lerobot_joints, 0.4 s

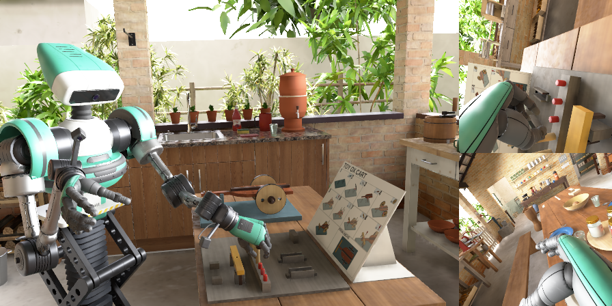R joints 16 7 9 137 -12 -75 86, 523 -327 351, 91 23 -34, 27 -96 8, 96, tips 15 -12 123, 21 106 124, 4 106 125, -13 107 122, -28 104 102. L joints 48 -1 -39 67 -23 -90 29, 615 119 84, -4 54 -84, -99 -14 -5, 10, tips 15 -29 125, 15 -64 126, 6 -43 74, -10 -40 66, -22 -39 60. Torso joints 286. Base. Camera 1150 -837 603, -54 82 -19, 84 54 -4
{"right_j1.pos": 16.2, "right_j2.pos": 7.3, "right_j3.pos": 9.3, "right_j4.pos": 137.1, "right_j5.pos": -12.1, "right_j6.pos": -74.6, "right_j7.pos": 85.6, "right_grip.pos": 100, "right_thumb_x.pos": 15.0, "right_thumb_y.pos": -12.1, "right_thumb_z.pos": 123.1, "right_index_x.pos": 21.1, "right_index_y.pos": 105.7, "right_index_z.pos": 124.2, "right_middle_x.pos": 4.0, "right_middle_y.pos": 106.3, "right_middle_z.pos": 125.3, "right_ring_x.pos": -12.5, "right_ring_y.pos": 106.7, "right_ring_z.pos": 121.6, "right_little_x.pos": -28.1, "right_little_y.pos": 104.4, "right_little_z.pos": 102.2, "left_j1.pos": 47.8, "left_j2.pos": -0.8, "left_j3.pos": -39.4, "left_j4.pos": 67.1, "left_j5.pos": -23.3, "left_j6.pos": -90.0, "left_j7.pos": 29.3, "left_grip.pos": 11, "left_thumb_x.pos": 14.9, "left_thumb_y.pos": -28.7, "left_thumb_z.pos": 124.6, "left_index_x.pos": 15.5, "left_index_y.pos": -64.2, "left_index_z.pos": 125.8, "left_middle_x.pos": 6.2, "left_middle_y.pos": -43.4, "left_middle_z.pos": 74.2, "left_ring_x.pos": -10.1, "left_ring_y.pos": -40.4, "left_ring_z.pos": 66.1, "left_little_x.pos": -21.6, "left_little_y.pos": -39.3, "left_little_z.pos": 59.9, "t1.pos": 286.3, "forward.pos": 0.0, "left.pos": 0.0, "turn_left.pos": 0.0}

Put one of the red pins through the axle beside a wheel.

{"right_j1.pos": 16.2, "right_j2.pos": 7.3, "right_j3.pos": 9.3, "right_j4.pos": 137.1, "right_j5.pos": -12.1, "right_j6.pos": -74.6, "right_j7.pos": 85.6, "right_grip.pos": 100, "right_thumb_x.pos": 14.9, "right_thumb_y.pos": -12.0, "right_thumb_z.pos": 123.1, "right_index_x.pos": 21.1, "right_index_y.pos": 105.6, "right_index_z.pos": 124.3, "right_middle_x.pos": 3.9, "right_middle_y.pos": 106.3, "right_middle_z.pos": 125.3, "right_ring_x.pos": -12.6, "right_ring_y.pos": 106.7, "right_ring_z.pos": 121.6, "right_little_x.pos": -28.1, "right_little_y.pos": 104.3, "right_little_z.pos": 102.2, "left_j1.pos": 47.2, "left_j2.pos": -0.5, "left_j3.pos": -39.5, "left_j4.pos": 67.3, "left_j5.pos": -23.4, "left_j6.pos": -89.4, "left_j7.pos": 29.6, "left_grip.pos": 10, "left_thumb_x.pos": 15.0, "left_thumb_y.pos": -28.6, "left_thumb_z.pos": 124.6, "left_index_x.pos": 15.3, "left_index_y.pos": -64.3, "left_index_z.pos": 125.8, "left_middle_x.pos": 6.1, "left_middle_y.pos": -43.5, "left_middle_z.pos": 74.3, "left_ring_x.pos": -10.0, "left_ring_y.pos": -40.4, "left_ring_z.pos": 65.7, "left_little_x.pos": -21.3, "left_little_y.pos": -39.4, "left_little_z.pos": 60.0, "t1.pos": 286.3, "forward.pos": 0.0, "left.pos": 0.0, "turn_left.pos": 0.0}
